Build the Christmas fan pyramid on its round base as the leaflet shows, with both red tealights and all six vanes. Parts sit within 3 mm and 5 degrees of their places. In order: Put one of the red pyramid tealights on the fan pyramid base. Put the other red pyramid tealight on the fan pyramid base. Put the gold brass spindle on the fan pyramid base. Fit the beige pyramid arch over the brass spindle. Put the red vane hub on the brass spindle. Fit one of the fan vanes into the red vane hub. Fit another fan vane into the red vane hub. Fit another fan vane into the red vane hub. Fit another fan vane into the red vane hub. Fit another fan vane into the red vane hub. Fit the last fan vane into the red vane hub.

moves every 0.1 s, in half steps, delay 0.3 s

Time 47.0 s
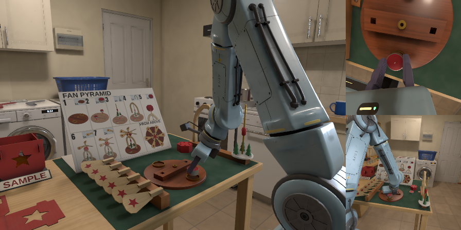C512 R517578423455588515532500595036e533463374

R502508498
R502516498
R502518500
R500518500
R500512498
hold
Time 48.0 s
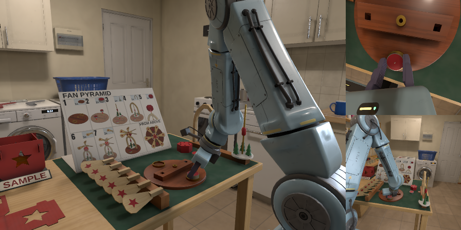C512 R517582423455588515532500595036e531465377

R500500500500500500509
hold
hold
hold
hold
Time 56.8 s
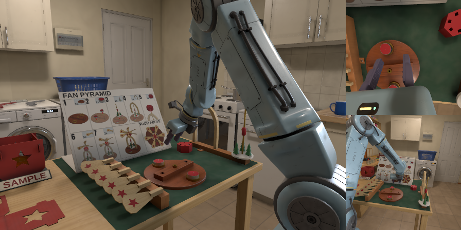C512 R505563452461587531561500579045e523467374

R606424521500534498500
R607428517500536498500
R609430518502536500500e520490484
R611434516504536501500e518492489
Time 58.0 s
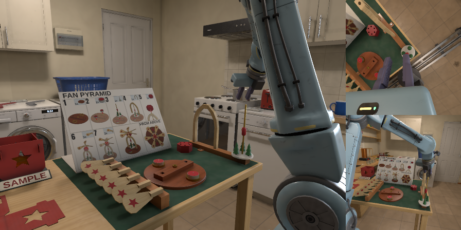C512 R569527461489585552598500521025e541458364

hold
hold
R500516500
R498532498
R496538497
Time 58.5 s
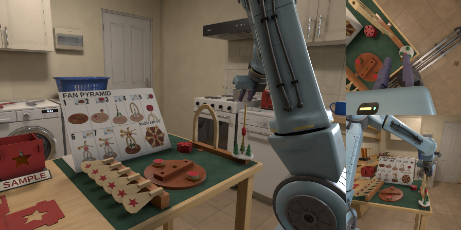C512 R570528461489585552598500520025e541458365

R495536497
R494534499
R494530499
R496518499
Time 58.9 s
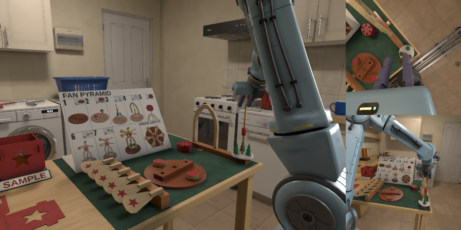C512 R570534461489585552598500520025e541459367

hold
hold
R500500500500502500475
hold
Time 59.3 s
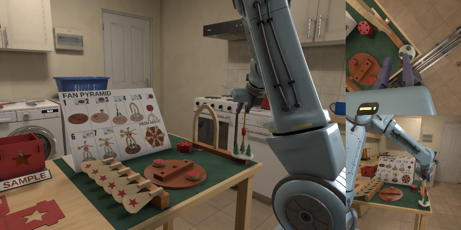C512 R569539461489585552598500520025e540460369

hold
hold
hold
hold
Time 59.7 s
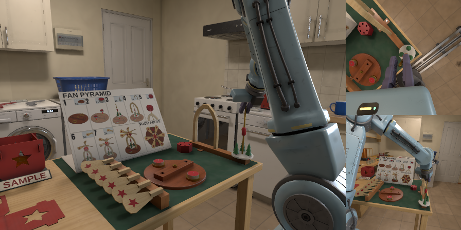C512 R569539461490585552598500520007e540460369

hold
hold
R500488500
R500476500
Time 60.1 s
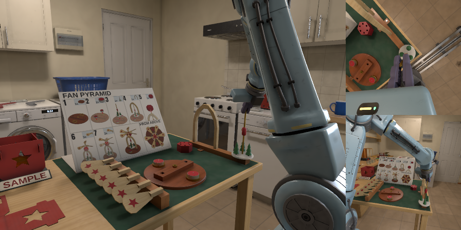C512 R569539461490585552598500520005e540460369

R500468500
R498466500
R483470493500498500500
R464476487500496500500
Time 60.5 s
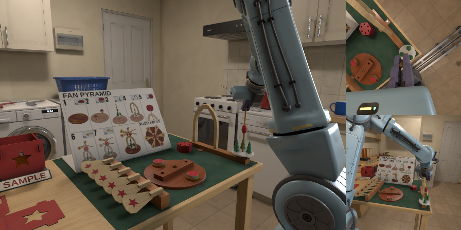C512 R569536461490585552598500520005e540459368

R439482478500496500500e507486455
R424486471500496500500
R419490467500496502500
R418494469500494502500
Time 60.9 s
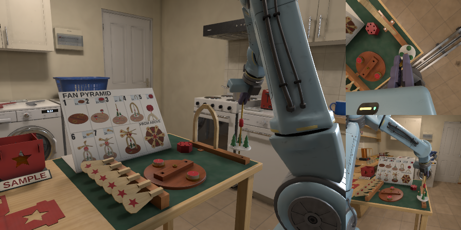C512 R561530458489585552598500522005e541457360

R421496468500494500500
R421496466500494500500
R419496465500494502500
R419496467500494500500
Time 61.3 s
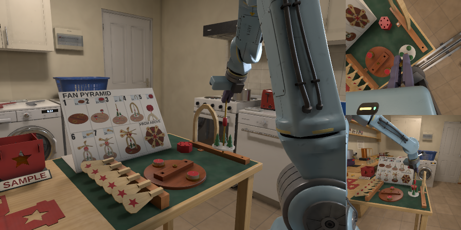C512 R544528451487585551597500525005e541454350

R412496462500494500500
R399498455500492500500
R395498453500490500500e458510453
R405500456502490500500
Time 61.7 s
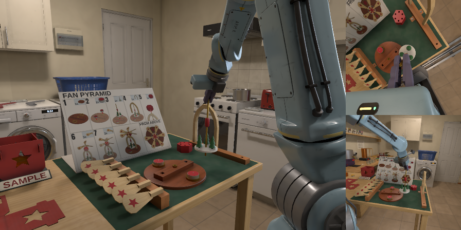C512 R529527445485585551596500529005e537454343

R425506465502492502500
R452512476500494500500
R476510489
R491504496
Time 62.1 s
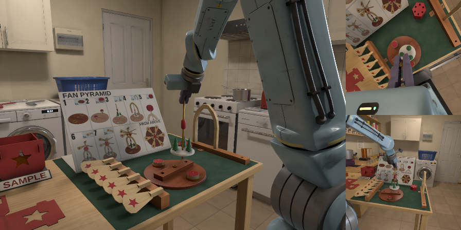C512 R508527435481584550594500535005e528457334

hold
hold
hold
hold
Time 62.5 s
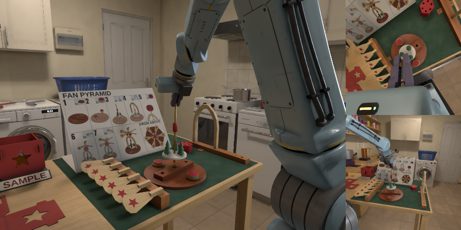C512 R503529433480584550593500537005e525458331

hold
R502502498
R504506499
R504510499
R502512500
R500514500
R500512500
hold
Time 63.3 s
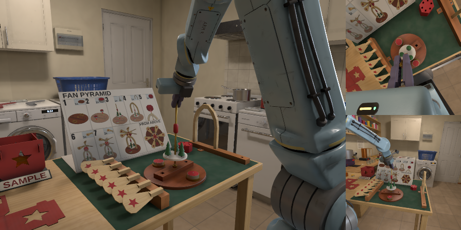C512 R503530433480584550593500537005e526458332

R500502500
hold
hold
hold
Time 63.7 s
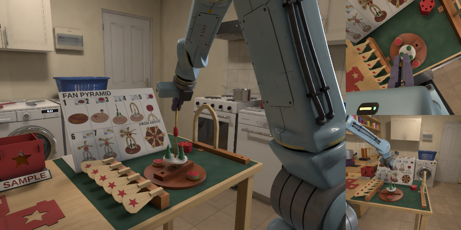C512 R503533433480584550593500537005e526458333

R500506500
R500516500
R500520500
R500518502
R500510502498500500500
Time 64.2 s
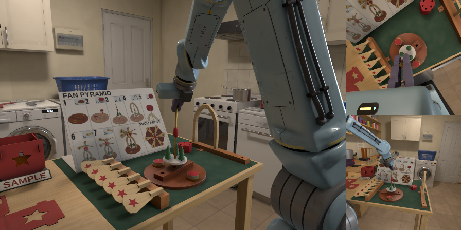C512 R503534433480584550593500537005e526458333

hold
hold
R500500498
hold
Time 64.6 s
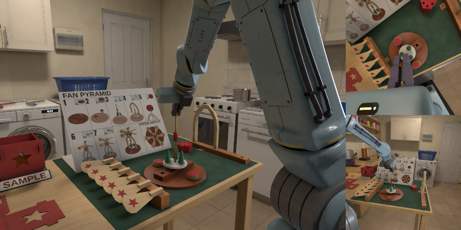C512 R503537433480585549593500537005e525458335

hold
R500500500500500500516
hold
hold
hold
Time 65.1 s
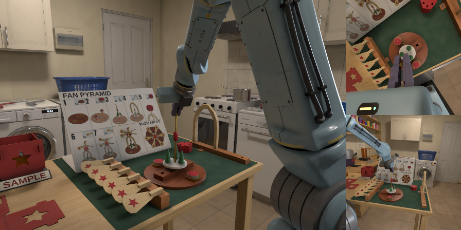C512 R503537433480585549593500537005e525458335

hold
hold
hold
hold
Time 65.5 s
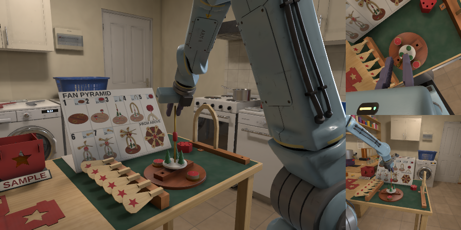C512 R503537433480585549593500537022e525458335

R505492503
R511482504
R509468504
R505460503e511498488
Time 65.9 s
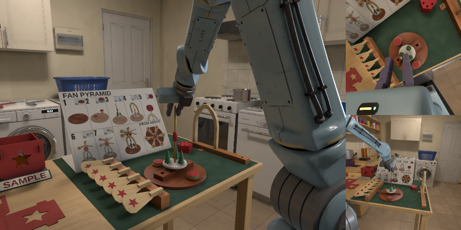C512 R503537433480585549593500537022e525458335

R506464511500498500500
R513476525498494500500
R522488545498492498500e504498542
R527494556500492498500e488504551
